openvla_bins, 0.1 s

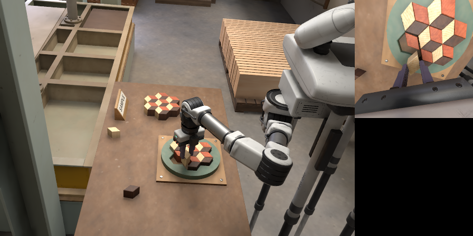R 37 141 1369, -8 80 59, 86 -25 45, 30. Base. Camera 1020, 9 -80 -59

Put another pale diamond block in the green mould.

128 130 129 128 128 128 0 128 128 128
